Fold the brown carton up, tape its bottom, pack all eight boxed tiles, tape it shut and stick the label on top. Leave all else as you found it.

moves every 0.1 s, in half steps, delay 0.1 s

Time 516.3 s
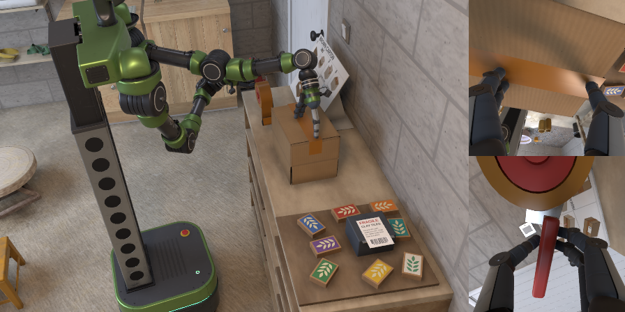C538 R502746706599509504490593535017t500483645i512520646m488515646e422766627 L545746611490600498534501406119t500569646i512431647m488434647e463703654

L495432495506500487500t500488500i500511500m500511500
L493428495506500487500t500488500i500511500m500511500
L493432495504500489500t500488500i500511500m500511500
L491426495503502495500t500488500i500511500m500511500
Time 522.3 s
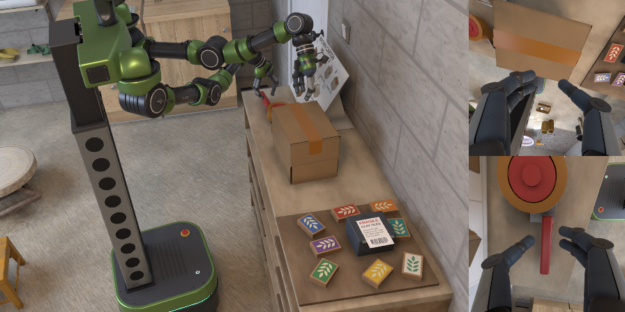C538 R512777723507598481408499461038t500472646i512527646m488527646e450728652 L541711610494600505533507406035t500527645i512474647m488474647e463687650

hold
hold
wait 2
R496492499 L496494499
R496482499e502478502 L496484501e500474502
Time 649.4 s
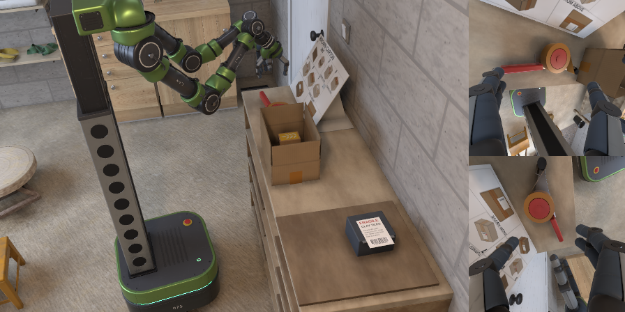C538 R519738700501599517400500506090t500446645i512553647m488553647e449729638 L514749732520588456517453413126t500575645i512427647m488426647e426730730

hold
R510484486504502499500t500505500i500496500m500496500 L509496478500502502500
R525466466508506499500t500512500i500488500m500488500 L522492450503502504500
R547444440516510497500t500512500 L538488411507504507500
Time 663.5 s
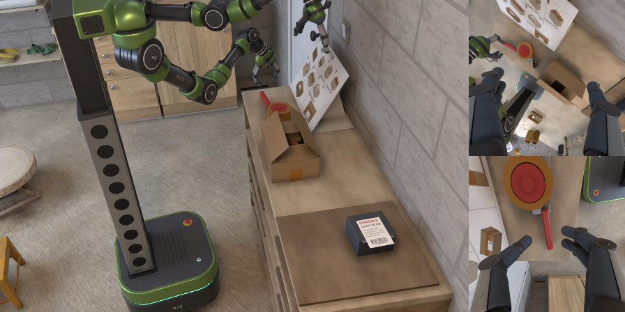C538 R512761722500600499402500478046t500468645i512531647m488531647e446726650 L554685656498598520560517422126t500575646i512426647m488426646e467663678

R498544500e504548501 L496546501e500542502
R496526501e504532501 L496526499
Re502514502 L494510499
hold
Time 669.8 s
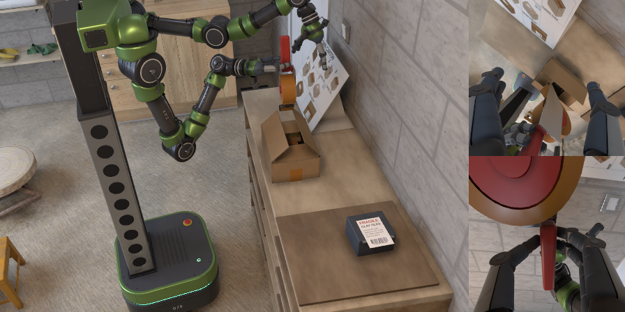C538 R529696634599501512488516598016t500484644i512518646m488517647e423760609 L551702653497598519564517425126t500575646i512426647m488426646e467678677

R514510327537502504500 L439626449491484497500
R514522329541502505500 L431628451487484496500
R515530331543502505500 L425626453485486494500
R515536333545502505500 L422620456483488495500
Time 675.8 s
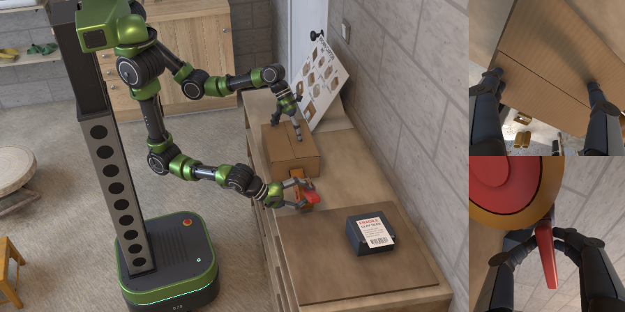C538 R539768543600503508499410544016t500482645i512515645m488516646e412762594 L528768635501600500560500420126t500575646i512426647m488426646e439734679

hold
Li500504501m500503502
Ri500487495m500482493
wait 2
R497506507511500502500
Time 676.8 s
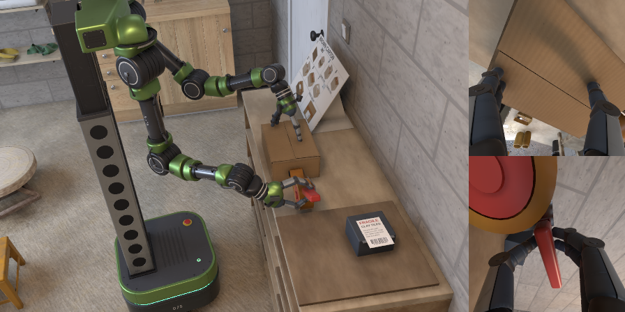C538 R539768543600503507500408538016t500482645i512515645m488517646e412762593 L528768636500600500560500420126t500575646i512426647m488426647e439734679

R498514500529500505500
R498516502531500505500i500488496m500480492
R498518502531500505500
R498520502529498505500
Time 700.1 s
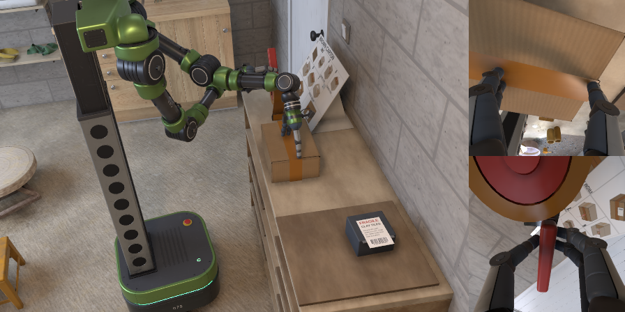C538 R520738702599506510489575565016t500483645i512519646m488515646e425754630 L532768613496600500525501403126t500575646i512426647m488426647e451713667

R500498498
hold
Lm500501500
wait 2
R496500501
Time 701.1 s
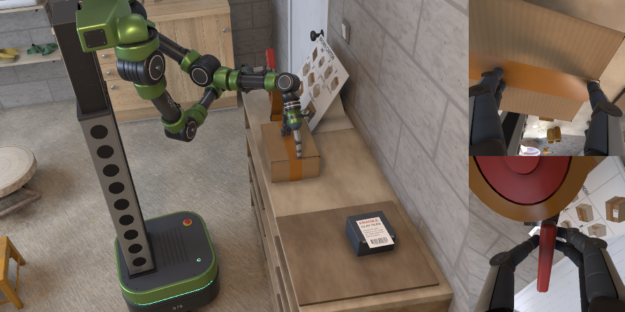C538 R518740703599507510488578562016t500483645i512519646m488515646e424754630 L532768613496600500525501403126t500575645i512426646m488426646e451713667

R430544540465498494500
R430544542465498494500 L496506503t500493501i500508501m500505500
R439538536471498495500 L496494503502500500500t500487500i500514500m500513500
R454528526477498496500 L496476501502500498500
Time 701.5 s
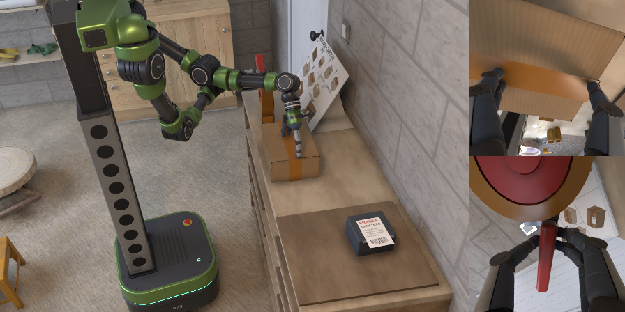C538 R506747710599505510491589546016t500483645i512519646m488515646e421754631 L532768613496600500525501403126t500574645i512427646m488428646e451713667

R470516515486498498500 L494452501501500496500t500487500i500513500m500512500
R483506507 L496430501503500493500t500488500i500512500m500512500
L496426501t500488500i500512500m500512500
R496498501 L498428502504502497500t500488500i500512500m500512500
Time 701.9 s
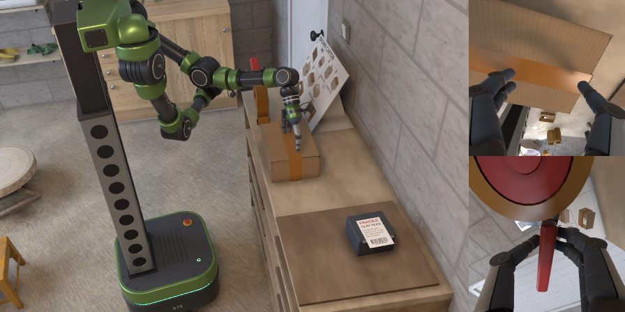C538 R502751713599505511491592539016t500483645i512519646m488515646e419754632 L531761613498600501525501403095t500557645i512445647m488445647e450715667

L507420507505504505500t500488500i500512500m500512500
L516404512508506513500t500488500i500512500m500512500
L519392517509508517500t500488500i500512500m500512500
L512392522509508519500t500488500i500512500m500512500
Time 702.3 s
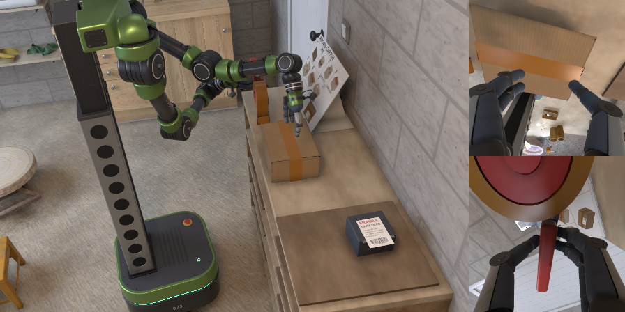C538 R502751713599505511491592539016t500483645i512519646m488515646e419754632 L533747615495600504523505403066t500542645i512459647m488459647e453708666

L504408522507508515500t500488500i500512500m500512500
L497428519504506512500t500496500i500503500m500503500
L496456511t500487497i500510498m500510498
L495478507501502504500t500498500i500501500m500501500
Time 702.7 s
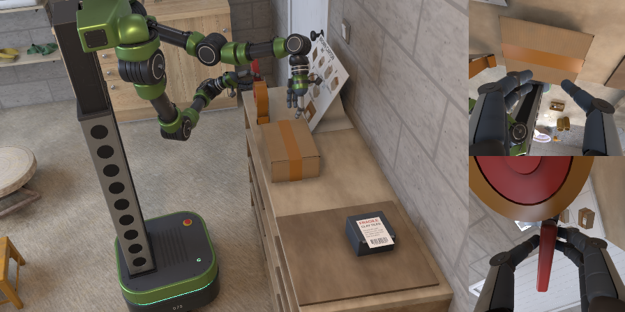C538 R502751713599505511491592539016t500483645i512519646m488515646e419754632 L535732618487599508518511402045t500531645i512470647m488469647e460690665

Lt500491498i500507499m500507499
L496498501t500501501i500501501m500501501
Lt500496500i500504500m500504500
Lt500503502i500499501m500500501
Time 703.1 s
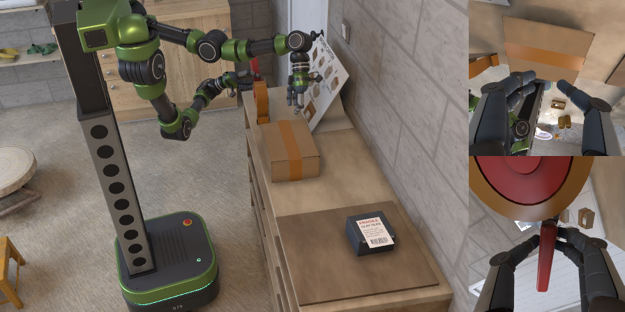C538 R502751713599505511491592539016t500483645i512519646m488515646e419754632 L535731619485599508517511402033t500525644i512475646m488474646e461687665

Lt500502501
hold
hold
R496498501
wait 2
R496514501
R496532501
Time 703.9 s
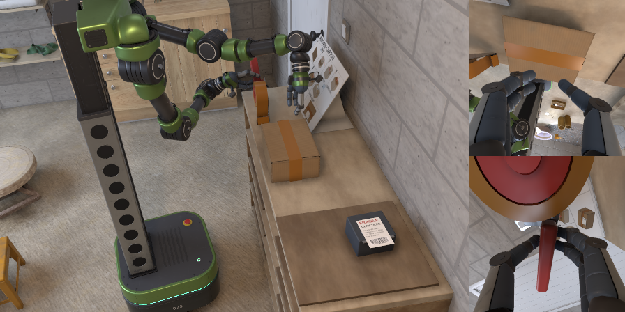C538 R502751713599505511491592539016t500483645i512519646m488515646e419754632 L535731618485599508517511402035t500527646i512474647m488474647e461687665

R496548501498500500500
R498552502495496505500m500487495
R504544510487488520500
R510532514478478536500
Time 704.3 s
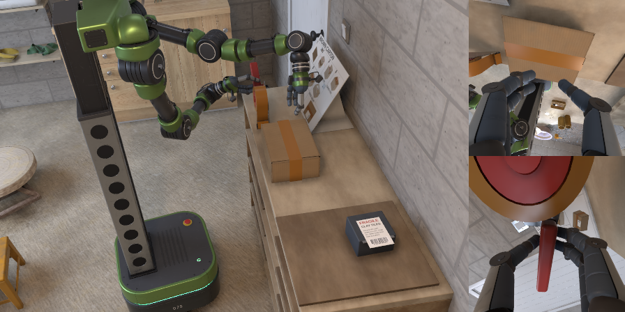C538 R501758713599506511490592539016t500483645i512519646m488515646e419754633 L535731618485599508517511402035t500527646i512474647m488474647e461687665

R515522520470470550500
R518520523465466558500
R521522529462466563500
R523526531462468567500
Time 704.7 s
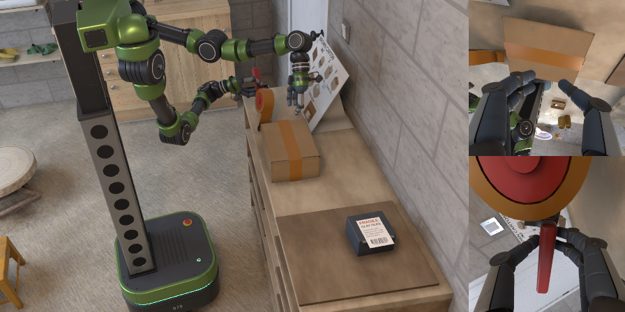C538 R504764716592533522462590522016t500483645i512519646m488515646e418756626 L534731618485599508517511402035t500527646i512474647m488474647e461687665

R524530535462470567500
R526534534463474569500
R526542534463478571500
R526546532463484571500
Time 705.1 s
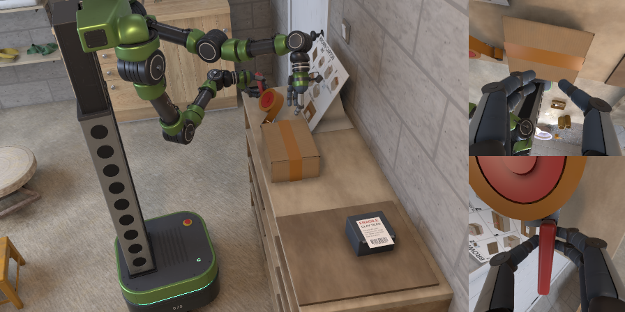C538 R509771721567571524428569496016t500483645i512518646m488515646e423755629 L535731618485599508517511402035t500527646i512474647m488474647e461687665

R523550527464488567500
R520548523468490562500
R517546517471494556500
R517544515474498551500
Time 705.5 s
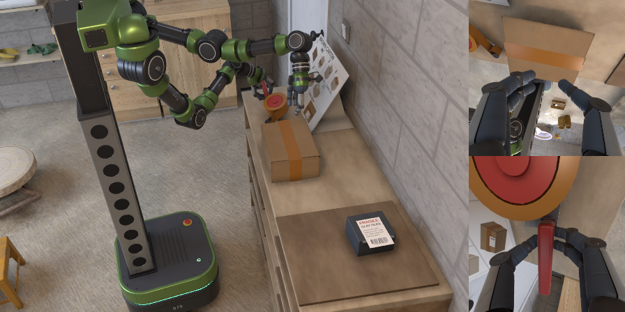C538 R512781726531594511408533478016t500482646i512517645m488515645e435745642 L535731618485599508517511402035t500527646i512474647m488474647e461687665

R514540512477500544500
R510534511482502539500t500516494i500484494m500491498
R505520505488502524500t500506498i500495498m500497499
R500508502t500499500i500501500m500501500
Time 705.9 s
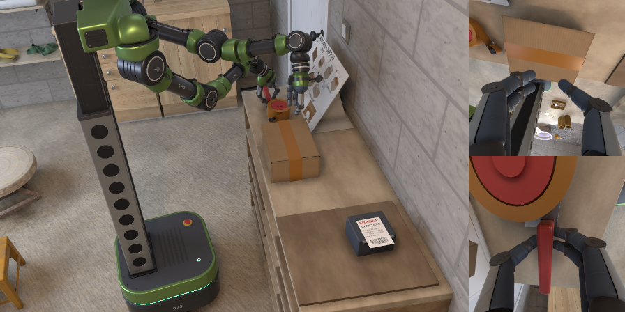C538 R515789728504600497403503475016t500482646i512517645m488515645e447732654 L535731618485599508517511402035t500527646i512474647m488474647e461687665

R498502498499500504500t500498500i500502500m500502500
Rt500496500i500503500m500502500
Rt500496500i500503500m500504500
Rt500491499i500509500m500508500
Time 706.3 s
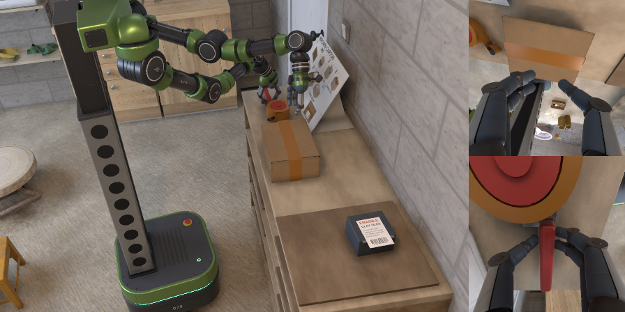C538 R515790728498600495403497475022t500479646i512520646m488517646e449727656 L534731618485599508517511402035t500527646i512474647m488474647e461687665

Rt500493499i500506500m500508500
Ri500504501
Rt500499500m500504500
R498494498
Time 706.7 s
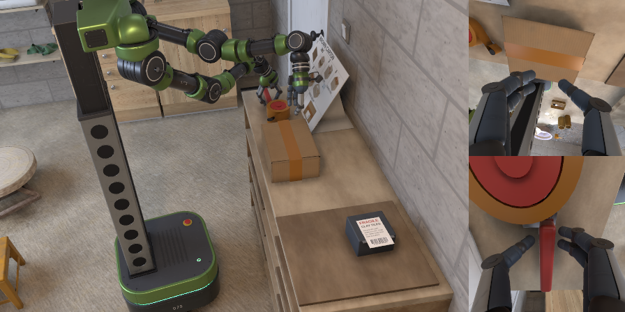C538 R515790728498600495403496475036t500472645i512526646m488525646e449727656 L535731618485599508517511402035t500527646i512474647m488474647e461687665

R498474498
R498448498
R498416498
R498396500
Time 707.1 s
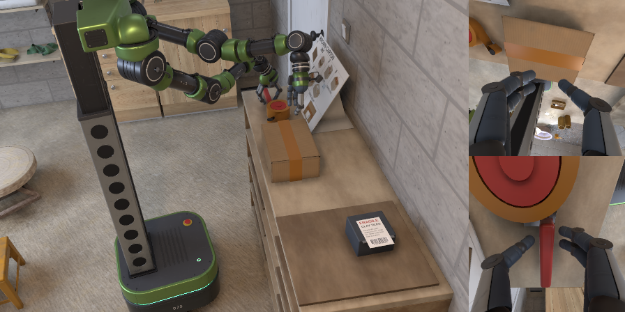C538 R515787728498600495403497475038t500472645i512527647m488527646e449728656 L535731618485599508517511402035t500527646i512474647m488474647e461687665

R498398500
R498416500
R498448498
R498474498
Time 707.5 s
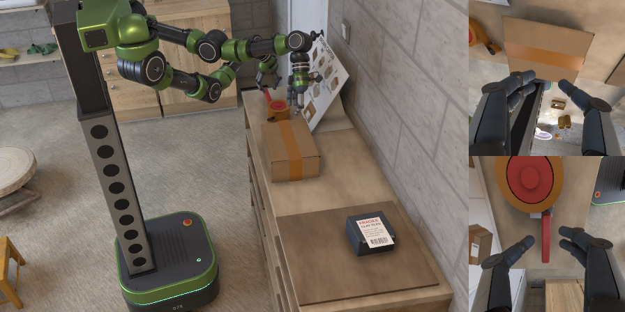C538 R515771728498600495403497475037t500472645i512526647m488527646e450727656 L534731618485599508517511402035t500527646i512474647m488474647e461687665

hold
R498496500
hold
hold
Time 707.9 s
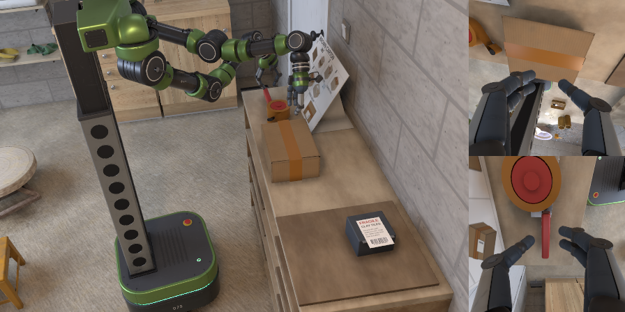C538 R515768728498600495403497475037t500472645i512526647m488527646e450726657 L535731618485599508517511402035t500527646i512474647m488474647e461687665

R498494500e502492502 L496492501e502488502
R498480498e502478502 L496480501e502474502
R498462498e502462502 L496462501e502456502
R496450499e502450502 L494450501e502446502
R496452501e502448502 L494452501e502446502
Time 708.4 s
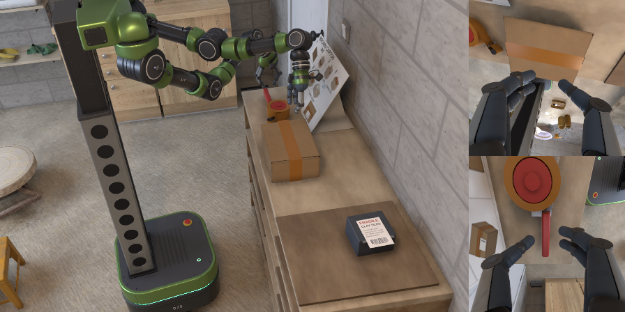C538 R515765728498600495403496475037t500472645i512526647m488527646e450724657 L535728618485599508517511402035t500527646i512474647m488474647e461684665

R496466501e502460502 L494464501e502458502
R498482500
hold
hold
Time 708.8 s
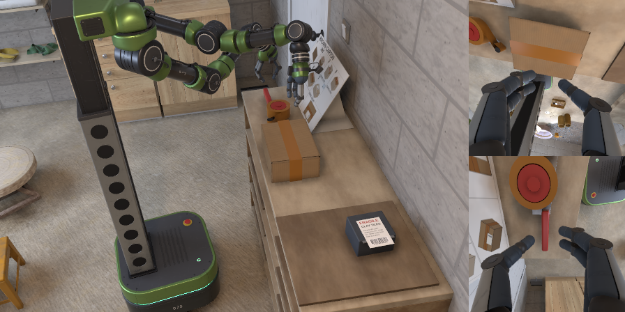C538 R515759728498600495403497475037t500472645i512526647m488527646e450717657 L534721618485599509517511402035t500527646i512474647m488474647e461678665

hold
L496498501
hold
hold
B500497500
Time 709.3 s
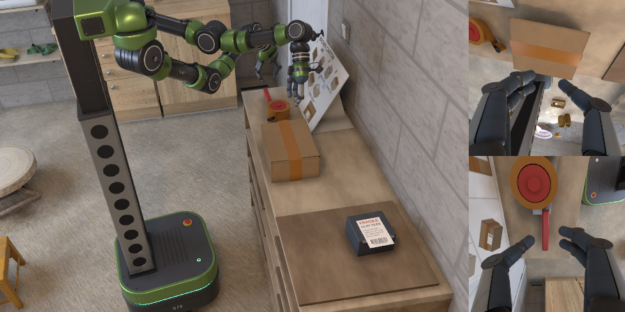C538 R515758728498600495403496475037t500472645i512526647m488527646e450717657 L535721618485599508517511402035t500527646i512474647m488474647e461678665

B499491500
B498484500
B497478500
B496472500
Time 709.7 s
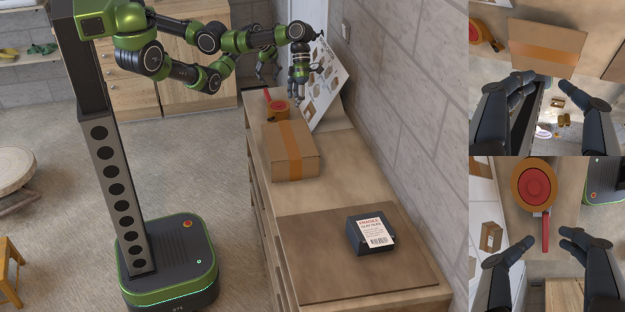C538 R516759726498600495403496475037t500472645i512526647m488527646e451717653 L535721616485599508517510402035t500527646i512474647m488474647e461678661

B495466500
B495460501
B494455501
B493451500
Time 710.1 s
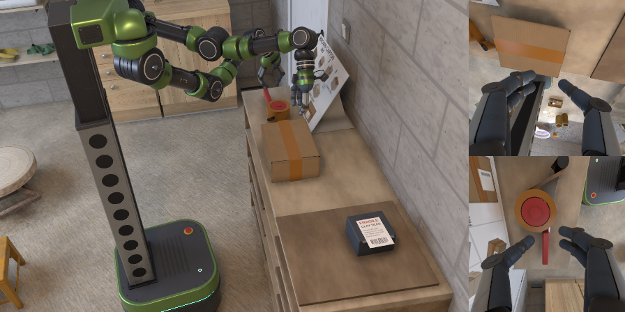C538 R518758711498600495403497475037t500472645i512526647m488527646e453717639 L537721601486599508517511402035t500527646i512474647m488474647e464678647

B493447500
B493443500
B492439501
B491436501
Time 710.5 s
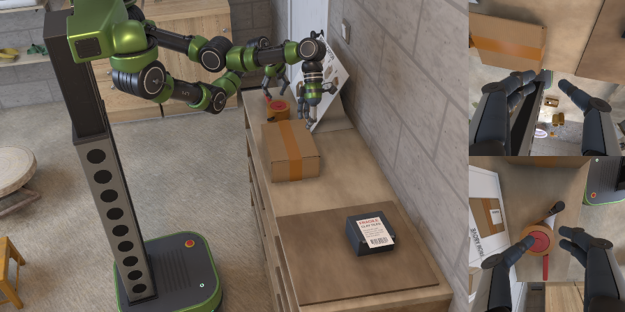C538 R521758688498600495403497475037t500472645i512526647m488527646e457717617 L541721579485599508517511402035t500527646i512474647m488474647e467678624

B491433500
B491432500
B491431501
B491431501
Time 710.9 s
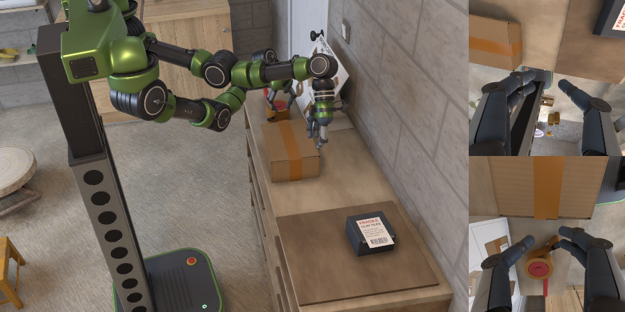C538 R526758660498600495403497475037t500472645i512526647m488527646e461717588 L546721550485599508517511402035t500527646i512474647m488474647e472678596

B491431500
B491432500
B491433501
B491434501
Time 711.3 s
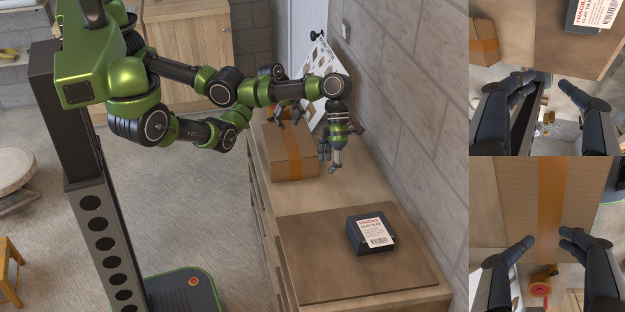C538 R531758630498600495403496475037t500472645i512526647m488527646e466717558 L551722520485599508517511402035t500527646i512474647m488474647e477678566

B492437500
B492440500
B493444500
B493448501
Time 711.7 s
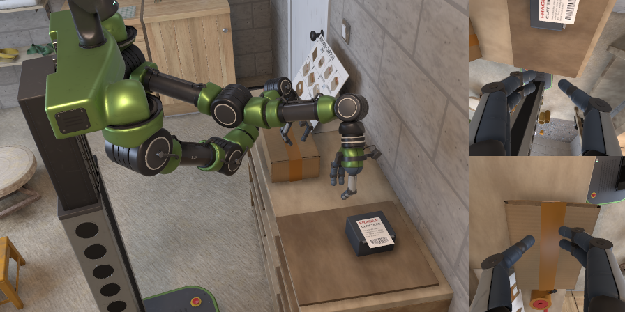C538 R535758602498600495403497475037t500472645i512526647m488527646e471717531 L555722492485599509518511402035t500527646i512474647m488474647e481678539

B494453501
B494458500
B495463500
B496468500
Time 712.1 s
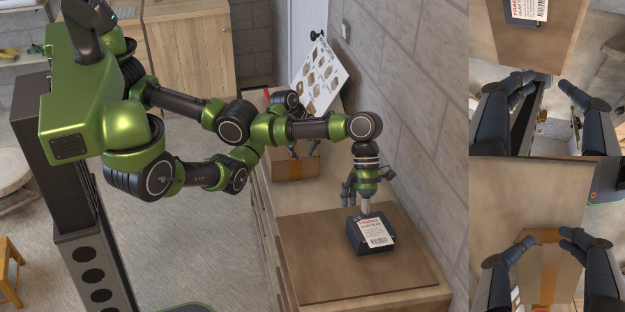C538 R539758582498600495403496475037t500472645i512526647m488527646e474717510 L559722472485599509518511402035t500527646i512474647m488474647e485678518

B497474500
B497481500
B498487500
B499494500
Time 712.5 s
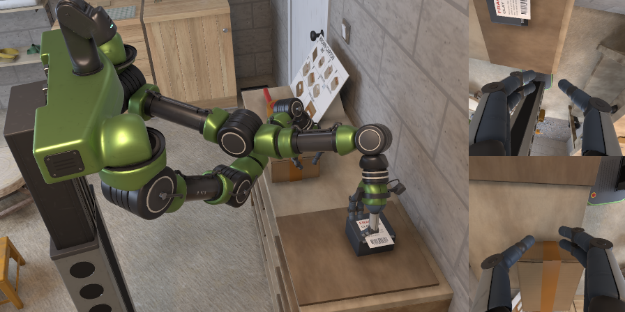C538 R541758570498600495403496475037t500472645i512526647m488527646e476717498 L561722460485599509518511402035t500527646i512474647m488474647e487678506

hold
hold
hold
hold
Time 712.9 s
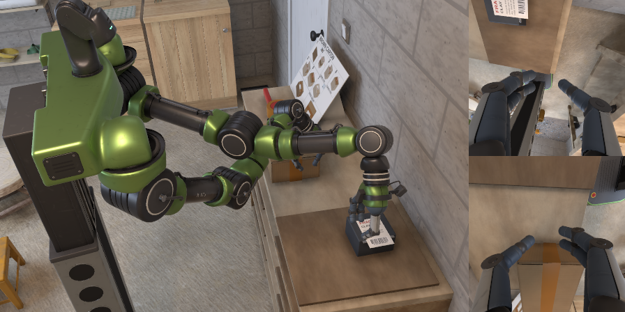C538 R541758569498600495403497474037t500472645i512526647m488527646e476717497 L561721459485599508518511402035t500527646i512474647m488474647e487678505

hold
L506492521498496500500t500495500i500506500m500506500
L514482548496494503500t500489500i500511500
L529470589495488505500t500495500i500506500m500506500
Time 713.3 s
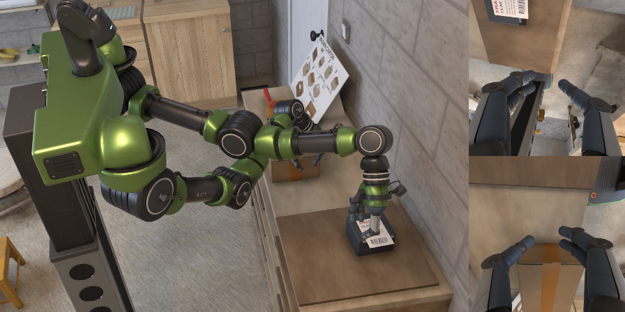C538 R541758569498600495403497475037t500472645i512526647m488527646e476717497 L561721459485599508518511402034t500526646i512475647m488475647e487678505

L539460613493486507500t500494500i500506500m500506500
L542454635491482508500t500498499i500502499m500502499
L540452645491480506500t500494498i500505498m500504498
L533454653491478506500t500498500i500502500m500503500
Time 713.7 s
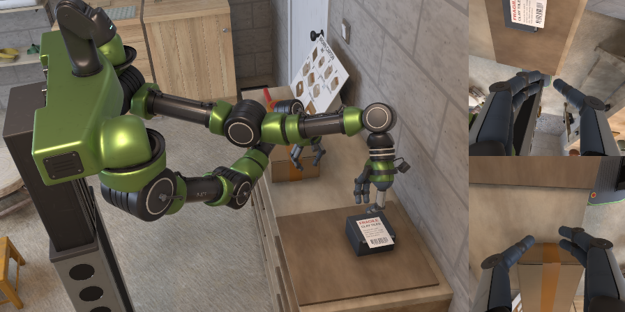C538 R541758569498600495403496475037t500472645i512526647m488527646e476717497 L568716476481598503525508404018t500518646i512483647m488482647e491674515

L530456655491476506500t500497499i500503499m500503499
L522458659491476508500t500494498i500505499m500505499
R499498496500502500500t500504500i500496500m500497500 L516464660489476508500t500501500i500499500m500499500
R513500480501510506500t500505500i500495500m500496500 L509468663489476506500t500499500i500501500m500501500
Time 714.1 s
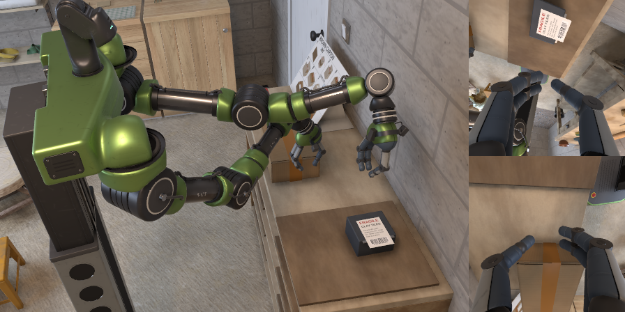C538 R541758569498600495403496475037t500472645i512526647m488527646e476717497 L574708502478597495538503408011t500514644i512487646m488486645e495671531

R531502456504520513500i500495500 L502472662491476506500t500504502i500497501m500498501
R557504426508534521500t500504500i500496500m500496500 L494478663490476504500
R573504399509548529500t500501500i500499500m500500501 L488482662490476504500t500502501
R583502375511562533500t500505499i500496499m500497500 L482490661490474504500
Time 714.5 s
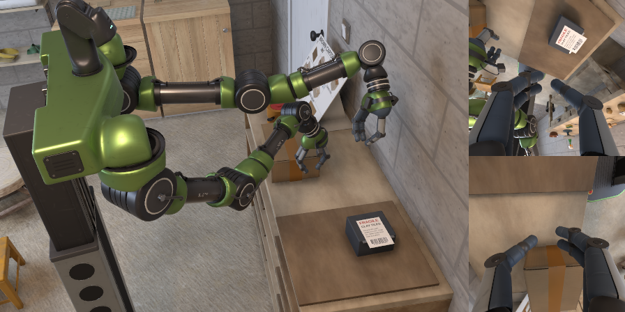C538 R545759563491600497402491484028t500477645i512521647m488523646e480717494 L576703530476596485551499414013t500515645i512486646m488485646e496669547

R585500362514570536500t500501500i500499500 L478494660490474504500
R582498355516574536500t500503499i500497499 L469502659492474501500
R579494353516576534500t500499500i500501500 L463508658492476499500
R575494350515578532500m500499500 L455518655493476497500
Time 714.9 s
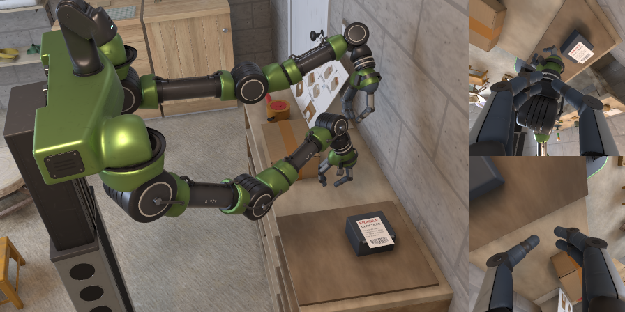C538 R559759542473595512406471520023t500480645i512519646m488521646e492716484 L573702558477594476563495423014t500516645i512485646m488485646e493672564

R572494348517578532500t500499501 L448526652493478495500
R568498347519576529500 L441534649493478493500
R566500345521574529500 L437542644495480493500
R562504346523572527500 L432552639496480490500
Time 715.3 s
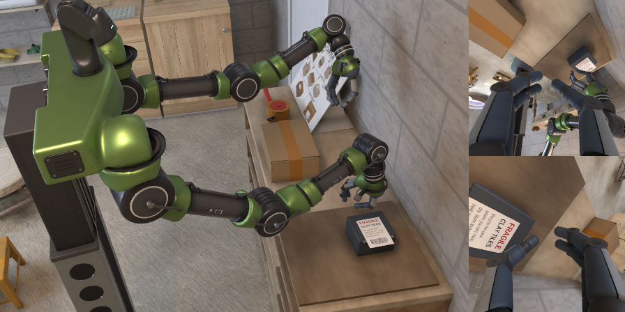C538 R572759517467587536431451554024t500479645i512520646m488520646e501717469 L566707584484594469573490432014t500516645i512485646m488485646e486680579

R560508344525570526500 L424558632498482488500
R554512349528566524500 L419566625500482486500
R547514356530560519500 L414572620501484484500
R537514380525548514500 L411578612505484481500
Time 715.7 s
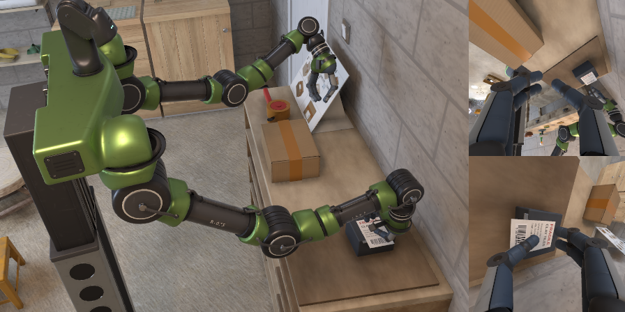C538 R583760492475575561466434567024t500479646i512520646m488520646e507718451 L555716608494594466579484441014t500516645i512485646m488485646e475692591

R526510409520536511500 L408584606507486481500
R514506447511522506500 L402590597509486478500
R506502475 L399594590512488476500
L397594578516488473500
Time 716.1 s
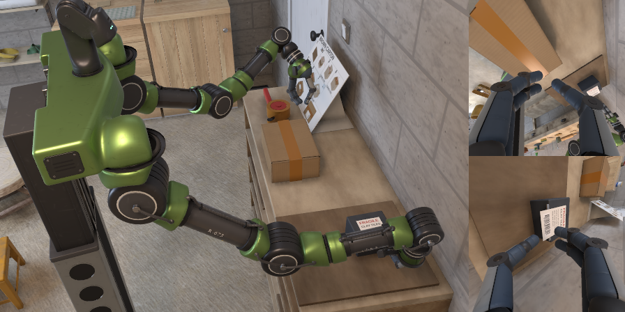C538 R588762475486565575488424564024t500479646i512520646m488520646e508718440 L540730626508595469582476448014t500516645i512485646m488485646e461708597

L401590565518490473500
L415574548516492477500
L435556535513494482500
L461532519
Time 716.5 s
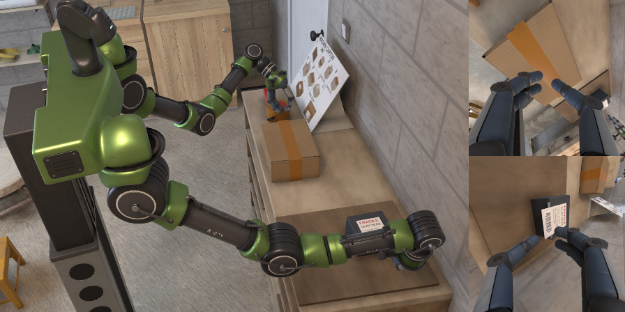C538 R589762475487565575489424564024t500479646i512520646m488520646e508718439 L524746639524595479581468450014t500516645i512485646m488485646e444724595

hold
hold
hold
L498498498
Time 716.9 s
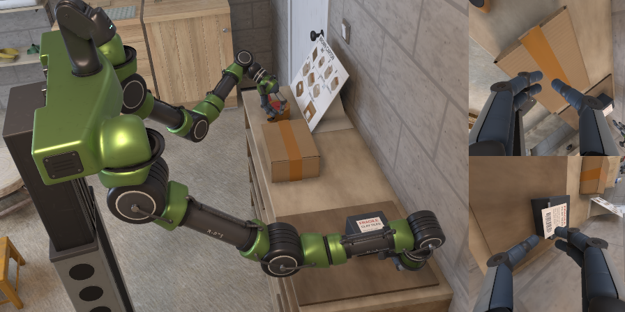C538 R589762475487565575489424564024t500479646i512520646m488520646e508718439 L520750642529594482580466451014t500516645i512485646m488485646e440728593

hold
hold
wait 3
R496518511512500502500
R496538525525500504500
